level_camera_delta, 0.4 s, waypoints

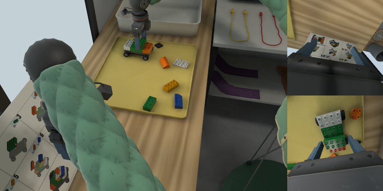R -32 706 1022, 0 100 0, 32 0 95, 79. L -170 492 350, 0 100 0, -20 0 -98, 110. Camera 780, -2 73 69, 100 3 0

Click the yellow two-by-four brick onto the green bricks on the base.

R515473471500508500499 L500501500
